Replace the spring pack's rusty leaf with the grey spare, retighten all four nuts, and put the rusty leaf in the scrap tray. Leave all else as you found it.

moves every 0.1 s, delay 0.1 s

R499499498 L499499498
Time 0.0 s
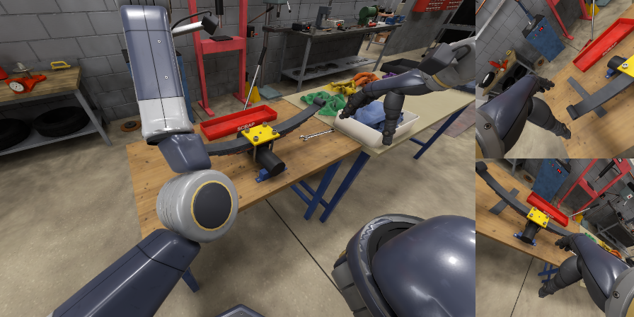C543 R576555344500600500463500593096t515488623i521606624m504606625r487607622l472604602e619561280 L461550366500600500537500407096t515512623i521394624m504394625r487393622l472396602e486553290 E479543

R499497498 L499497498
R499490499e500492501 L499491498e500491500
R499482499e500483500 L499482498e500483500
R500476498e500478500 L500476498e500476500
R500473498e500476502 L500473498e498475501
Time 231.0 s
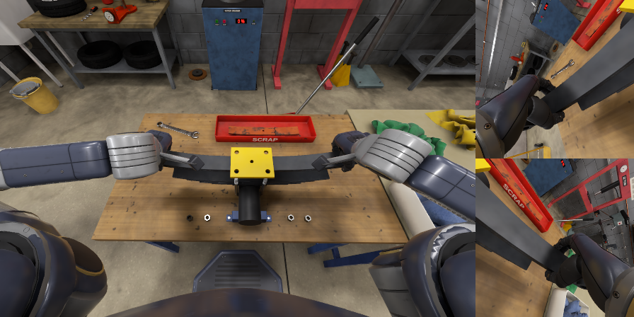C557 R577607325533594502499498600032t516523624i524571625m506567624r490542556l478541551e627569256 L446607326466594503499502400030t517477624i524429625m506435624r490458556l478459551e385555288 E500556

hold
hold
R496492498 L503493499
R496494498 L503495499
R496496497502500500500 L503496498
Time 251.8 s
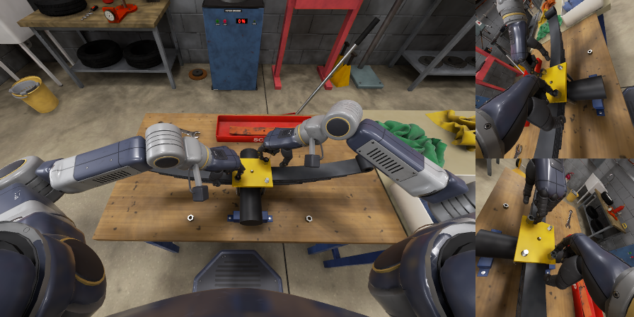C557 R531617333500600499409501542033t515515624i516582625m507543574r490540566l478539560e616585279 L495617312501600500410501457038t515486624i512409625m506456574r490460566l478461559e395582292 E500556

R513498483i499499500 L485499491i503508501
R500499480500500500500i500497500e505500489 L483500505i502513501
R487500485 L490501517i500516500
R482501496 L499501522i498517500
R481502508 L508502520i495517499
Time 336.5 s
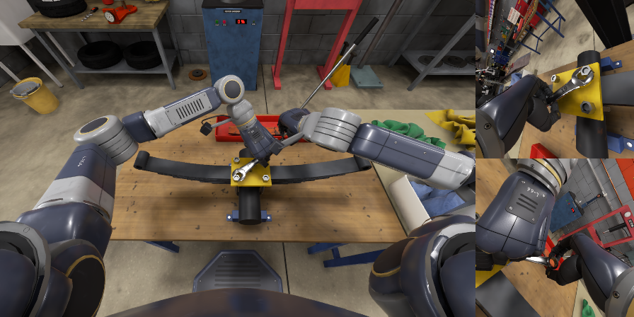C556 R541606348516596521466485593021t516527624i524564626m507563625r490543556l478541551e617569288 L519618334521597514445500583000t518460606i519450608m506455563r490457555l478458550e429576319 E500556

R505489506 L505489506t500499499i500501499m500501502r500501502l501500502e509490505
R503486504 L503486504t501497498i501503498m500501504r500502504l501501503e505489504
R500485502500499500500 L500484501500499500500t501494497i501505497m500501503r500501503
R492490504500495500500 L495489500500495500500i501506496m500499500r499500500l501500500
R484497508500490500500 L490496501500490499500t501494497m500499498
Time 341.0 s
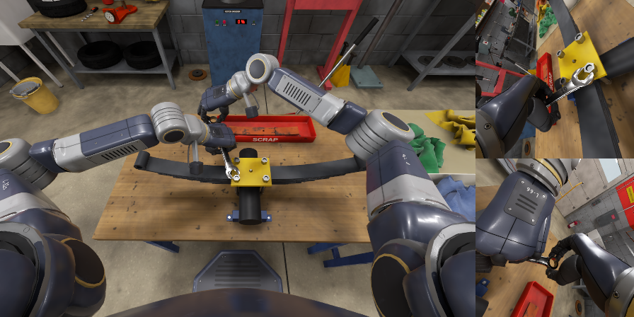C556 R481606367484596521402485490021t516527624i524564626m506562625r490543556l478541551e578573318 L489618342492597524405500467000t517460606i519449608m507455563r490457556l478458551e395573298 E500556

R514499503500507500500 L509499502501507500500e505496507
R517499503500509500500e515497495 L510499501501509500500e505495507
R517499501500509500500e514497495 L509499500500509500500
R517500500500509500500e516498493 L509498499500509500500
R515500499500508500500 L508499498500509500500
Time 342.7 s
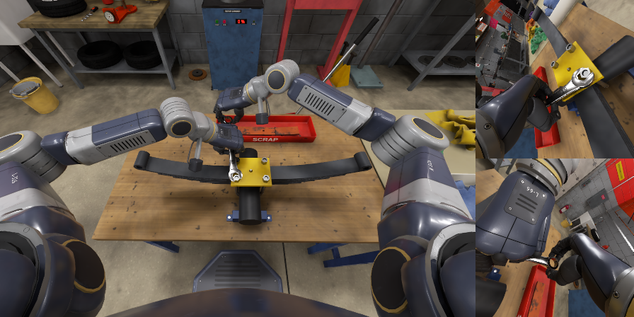C556 R494606366489596524402485512021t516527624i524563626m506562625r490543556l478541551e591572312 L496619340497597525401500489000t517460606i519450607m507455563r490457556l478458551e398572302 E500556

R520499499500512500500 L510499499500512499500
R515499499500509500500 L508499500500509499500
L503499499
Rt501509498
Rt502510498i498492497m500497499
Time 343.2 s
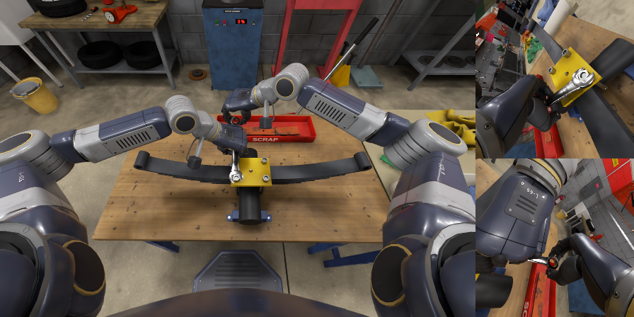C556 R499606366491596525404485524021t516528624i524564626m506562625r490543556l478541551e595571310 L499619340501597525400501502000t517460606i519450607m507455563r490457556l478458551e400573303 E500556

Rt502511498i498491497
hold
R506499499500503500500t501507498i499493498m500498499 L503499499500503501500
R515500498500509500500t501508498e511495493 L507499499500509501500e507499507
R517500498500509500500t502509498i498492498m500497499e513495492 L508499499500509500500e507499506
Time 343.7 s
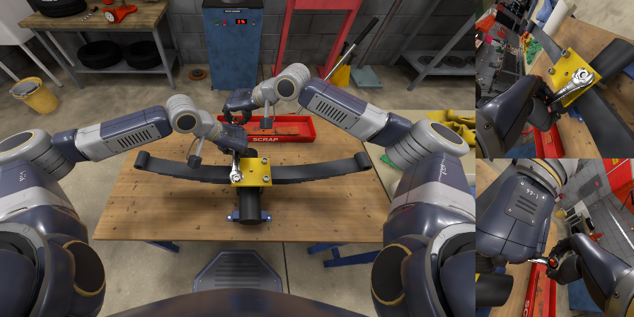C556 R502606366493596526406485530021t515528624i524564626m506563625r490543556l478541551e598570308 L500619340502597525400500508000t517460606i519450607m507455563r490457556l478458551e402572305 E500556

R510499498500505500500t502510498i498491498m500496499
Ri498490497 L501499498500501500500
Rt502509498i499491497
Rt502510497i499490497
hold
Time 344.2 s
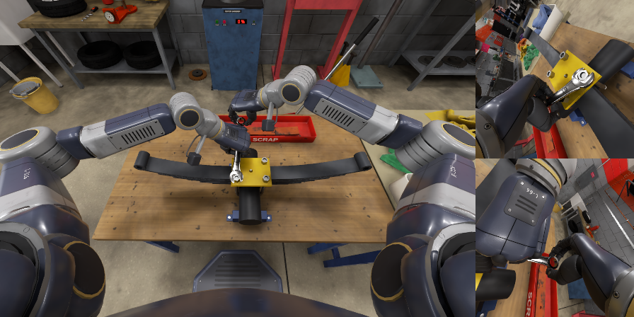C556 R505606366494596526407485534021t515528624i524564626m506563625r490543556l478541551e599570307 L501619340503597525401500512000t517460606i519450607m507455563r490457556l478458551e402572305 E500556

R502499498 L501499499500501500500
R510499497501506500500 L505499499500506500500
R517500496500510500500 L508499498501510500500
R514500497500507500500 L506499498501508500500
R506499498500503500500
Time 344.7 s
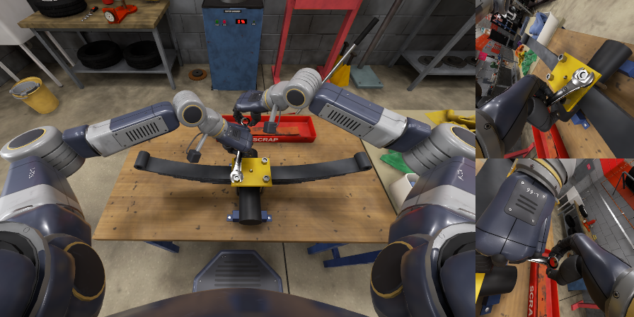C556 R509606365497596527411485543020t516528624i524564626m506563626r490543556l478541551e603570304 L504619340506597525402500522000t517460606i519450607m507455563r490457556l478458551e405574307 E500556

hold
hold
hold
hold
R510499496500506500500 L505499498500505500500
R517499494500511500500 L508499497500510500500
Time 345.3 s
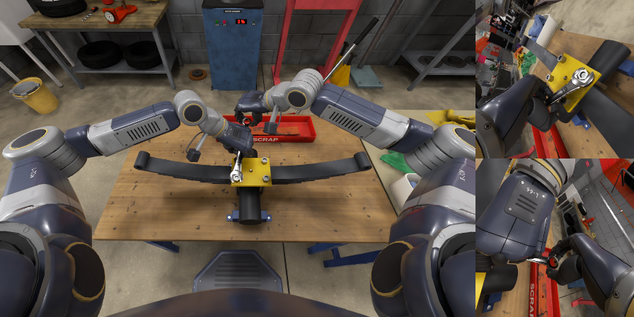C556 R510606365497596527412485544020t516528624i524564626m506563626r490543556l478541551e604570303 L504619340506597525403500523000t517460606i519450607m507455563r490457556l478458551e406574307 E500556

R513499495500508500500e509497493 L507499497500508500500
hold
Rt501509498i498491497
R500500499t501510498i498490497
L500499499
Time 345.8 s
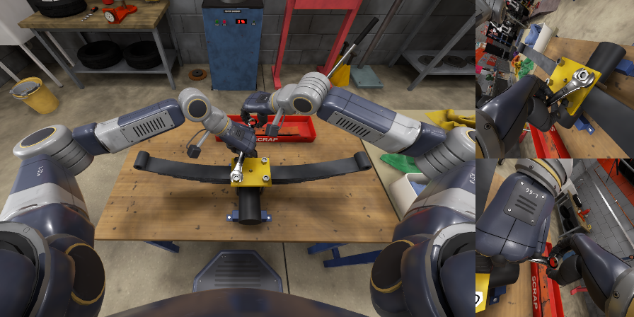C556 R514606364500596527416485553021t516528624i524564626m506563625r490543556l478541551e606569302 L506619340508597524405500532000t517460606i519450607m507455563r490457556l478458551e407574309 E500556

hold
R506499497500503500500 L502499498500503500500
R514499493500509500500 L506499497500509500500e509499506
R515500493500510500500 L507499497500510500500
R509500495 L504499498
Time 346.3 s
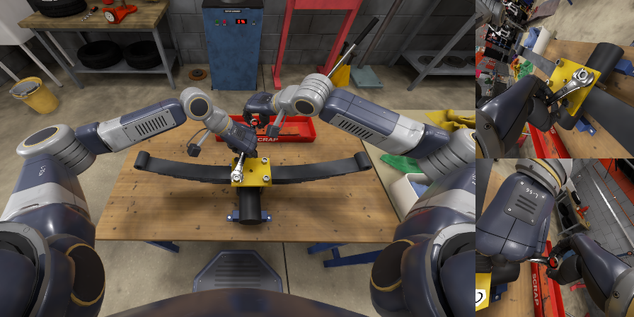C556 R518606363502596527421485559020t515528624i524564626m506563626r490543556l478541551e608569299 L508619339510597523408500540000t517460606i519450607m507455563r490457556l478458551e410574310 E500556

hold
R500499499
hold
hold
hold
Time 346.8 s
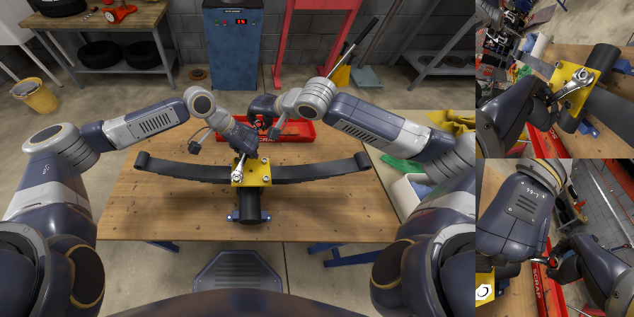C556 R519606362502596526422485561020t515528624i524564626m506563626r490543556l478541551e608569299 L508619339511597523409500542000t517460606i519450607m507455563r490457556l478458551e410575310 E500556

L499499499
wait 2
L500499499
hold
R502499498500501500500 L501499499500501500500
R509499494500506500500 L504499497500506500500
R515500491500510500500 L507499496500510500500
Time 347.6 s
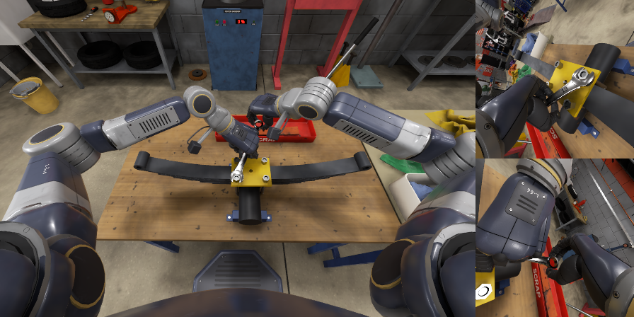C556 R521606361503596526425485564020t515528624i524564626m506563626r490543556l478541551e609569298 L509619339512597522411500545000t517460606i519450607m507455563r490457556l478458551e411575311 E500556

R512500493500508500500 L506499496500507500500
hold
R501499498
hold
R502499498500501500500 L501499499500501500500
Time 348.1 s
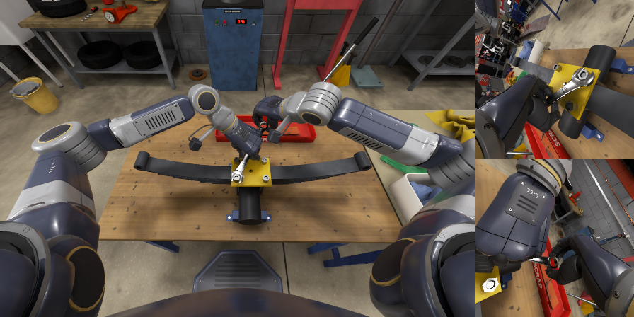C556 R524606360505596526429485569020t515528624i524564626m506563626r490543556l478541551e611570296 L510619338513597522414500551000t517460606i519450607m507455563r490457556l478458551e413575312 E500556

R509500493500506500500 L504499497500506500500
R515500489500510500500 L507499495501510500500
R511499491500507500500 L505499496501508500500
R505499496 L502499497500503500500
hold
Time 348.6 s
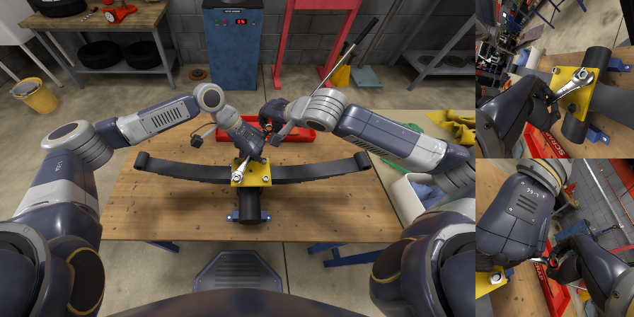C556 R528606357508596526436485576020t516528624i524564626m506563626r490543556l478541551e612571293 L512619337515597520420500560000t517460606i519450607m507455563r490457556l478458551e416576313 E500556

L499499499
hold
hold
R508499492500506500500e504498496 L504499496500506500500
R514499488500511500500 L506499494500511500500
R511500490500508500500 L505499495500508500500e508496505
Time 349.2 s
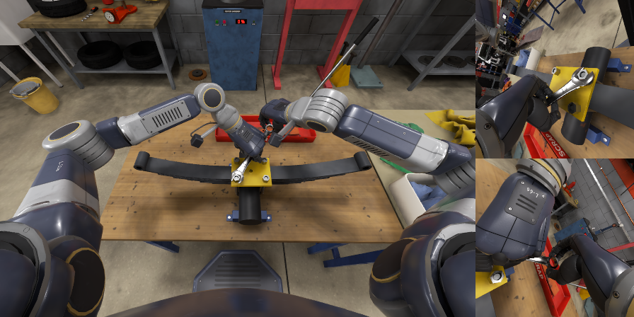C556 R530606356509596525441485579020t516528624i524564626m506563626r490543556l478541551e614571292 L513619336517597519424501565000t517460606i519450607m507455563r490457556l478458551e419576314 E500556

Le502496502
L500499499
hold
R501499498500501499500 L500499498500501500500
R507499492500506500500 L503499496500506500500
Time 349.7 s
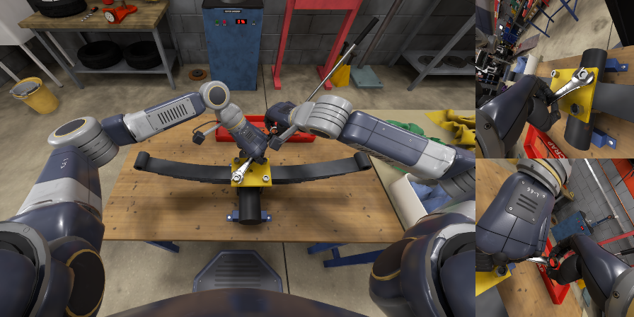C556 R532606354511596525445485582020t516528624i524564626m506563626r490543556l478541551e614571291 L514619336518597518427501568000t517460606i519450607m507455563r490457556l478458551e419575315 E500556

R512499487500510500500 L506499494500510500500
R510500489500507500500 L505499495500507500500
hold
hold
hold
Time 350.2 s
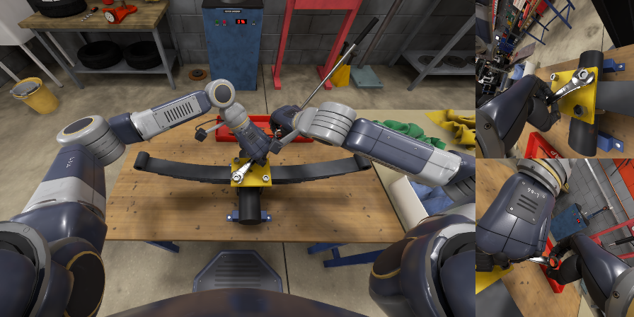C556 R535606351513596524453485587020t516529624i524564626m506563626r490543556l478541551e615572289 L516619334519597516434501575000t517460606i519450607m507455563r490457556l478458551e422575317 E500556

R506500491500506499500 L502499496501506500500
R512499485500511499500 L505499493501511500500
R509499488500508500500 L505499494500508500500
R504500494
hold
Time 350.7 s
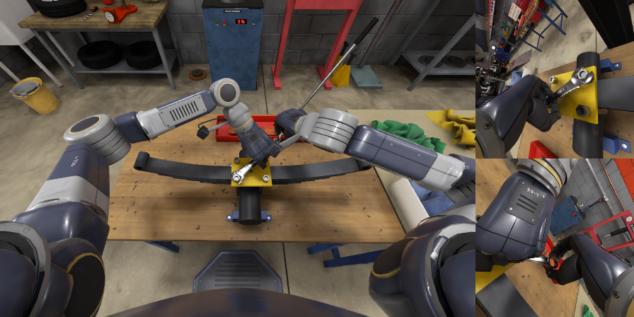C556 R539606347515596523463484592020t516529624i524564626m506563626r490543556l478541551e615573288 L518619333521597515442500582000t517460606i519450607m507455563r490457556l478458551e425575318 E500556

hold
R505499491499506500500 L502499495500505500500
R509499485499510500500e500497501 L504499492500510500500
R507500488500507500500e500498500 L503499494500507500500
R503500494
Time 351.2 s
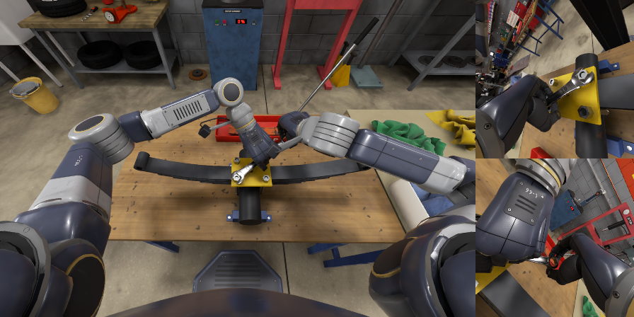C556 R541606344517596521471485595020t516529624i524565626m506563626r490543556l478541551e616573288 L519619331522597512450501586000t517460606i519450607m507455563r490457556l478458551e428575318 E500556

hold
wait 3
L500499498
hold
hold
R497500502500496499500 L499499500500496500500
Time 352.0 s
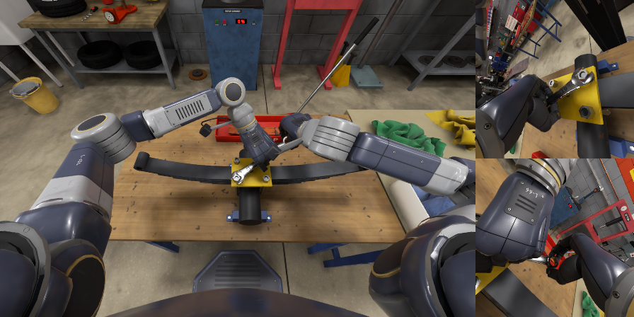C556 R541606343517596521472485595020t516530624i524566626m506563626r490543556l478541551e616573288 L519619331523597512450501587000t517460606i519450607m507455563r490457556l478458551e428575318 E500556

R494500507500493499500 L497499502500493500500
R495499506500494500500 L497499502500495500500
Rt502508498i498491497 L499498501
R500499501t501507498i499493498m500498499 L500498501
R501499502 L501498502
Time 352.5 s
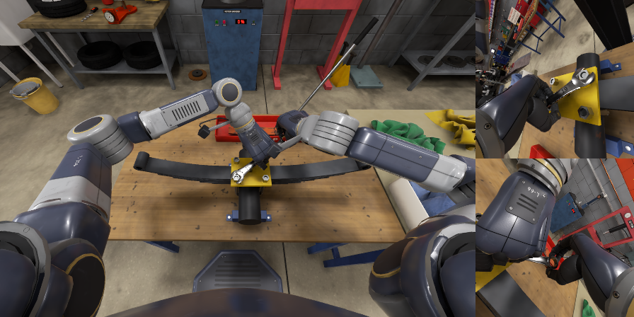C556 R540606346516596522465485593021t516527625i524564625m506562625r490543556l478541551e616572288 L518619332522597514444501583000t517460606i519450607m507455563r490457556l478458551e426576318 E500556

R503498503 L502498503
R504498503 L503498504e505494503
R504497504 L504497505
R504496505 L505496505
R502497503 L503496502
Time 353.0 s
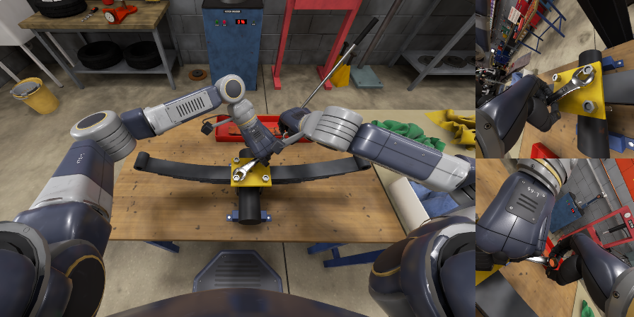C556 R542605349516596522465485593021t516527624i524564625m506562625r490543556l478541551e616572287 L520618335521597514444501583000t517460606i519450607m507455563r490457556l478458551e429574319 E500556

L500497500
hold
hold
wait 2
L499500499
hold
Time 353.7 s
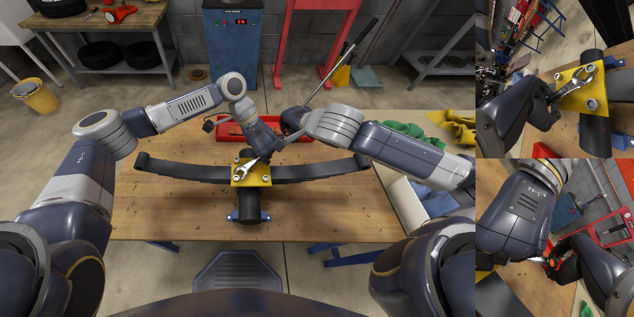C556 R542605349516596522465485592021t516527624i524564625m506562625r490543556l478541551e616572287 L521618335522597514444501583000t517460606i519450607m507455563r490457556l478458551e429573319 E500556

hold
hold
R502494502 L502494503
R505489505 L504489506
R504486505 L503486504
R501486503 L501485501500499500500
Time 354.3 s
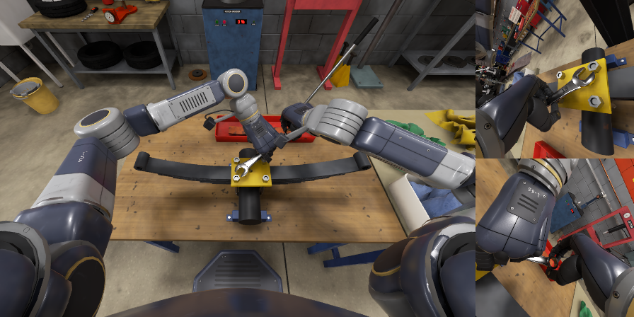C556 R544602351516596522465485593021t516527624i524564625m506562625r490543556l478541551e617570287 L522615337522597514444501583000t517460606i519450607m507455563r490457556l478458551e432572320 E500556

R493490504500495500500 L495490501501494500500
R484496508500490500500e496496508 L489496500501490500500
R479500510500487500500e494497510 L485499501500487500500
R477500511500486500500e492498512 L485500501499486500500
R474500512500484500500 L484500502500484500500e477498492
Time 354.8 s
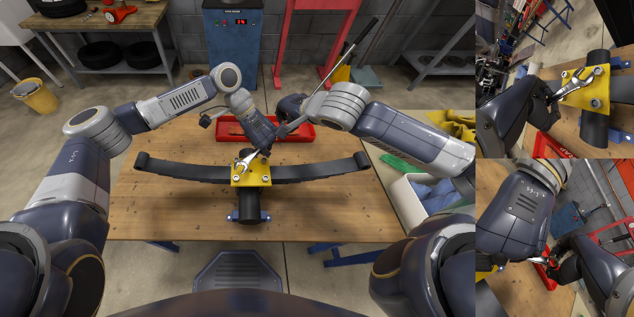C556 R537599356513596523451485586021t516527624i524564625m506562625r490543556l478541551e615567292 L518612339519597517431500573000t517460606i519450607m507455563r490457556l478458551e423571318 E500556

R471499513501482500500 L483499502500482500500
R469499512501481500500 L482499502500482500500
R469500511500481500500 L482500501500482500500
R468500510500481501500t500509498i498492498 L482500502500481500500
R468500509501482501500t500508498i498493498e483500518 L483499502500481500500e478496487
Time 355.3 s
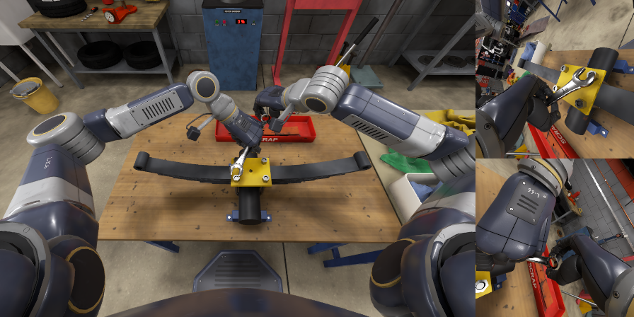C556 R520599363504596526425486564021t516527624i524564625m506562625r490543556l478541551e607567301 L508612340511597522411500546000t517460606i519450607m507455563r490457556l478458551e410571311 E500556

R468500508501482500500t500509498i498492498 L483499502500482500500e480494488
R468499508500481500500i499493498 L483499502500482500500e482495488
R467499507500481501500 L483500502500482500500e483494488
R467500505501482501500 L483500503501482500500e484494488
R468500504501482500500t501510498i499492498 L484499503501481500500e486494489
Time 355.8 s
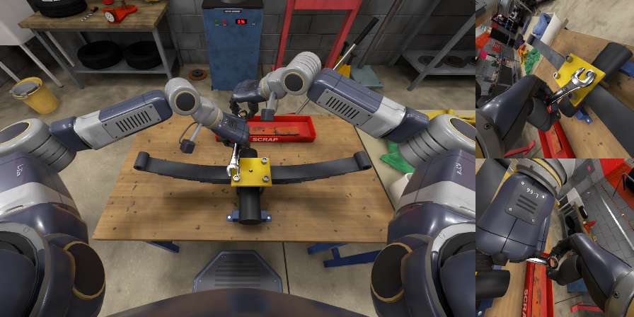C556 R502600368494596526407485534021t515528624i524564626m506562625r490543556l478541551e595568311 L498612343503597525401500512000t517460606i519450607m507455563r490457556l478458551e400567305 E500556

R468500503500481500500t501508498i499493498 L484499502500481500500e488494490
R471500502500483500500 L485499502500483500500e491494492
R475500501501485500500t501509498i498492498 L488499502500486500500e491494493
R478500500501487500500t501508498i498493498 L489499502500487500500e495496495
R481499499501489500500 L491499501500489500500e496497496
